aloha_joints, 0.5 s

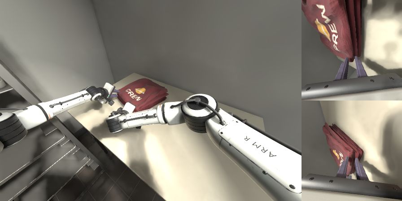R joints 80 -17 -115 64 32 -75 48, 600 119 83, 82 -7 -57, -45 52 -72, 26. L joints 70 36 -87 62 50 -26 101, 767 261 82, 78 -14 -60, -46 53 -72, 26. Torso joints 405. Base. Head 0 42. Camera 154 0 561, 74 0 -67, 0 -100 0
[1.221, 0.632, -1.510, 1.075, 0.872, -0.459, 1.761, 0.20, 1.396, -0.295, -2.000, 1.121, 0.562, -1.314, 0.831, 0.20, 0.405, 0.000, 0.000, 0.000, 0.000, 0.734]

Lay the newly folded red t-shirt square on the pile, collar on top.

[1.218, 0.827, -1.452, 1.434, 0.739, -0.617, 1.913, 0.23, 1.490, -0.211, -1.949, 1.479, 0.591, -1.540, 0.931, 0.23, 0.408, 0.000, 0.000, 0.000, 0.000, 0.733]
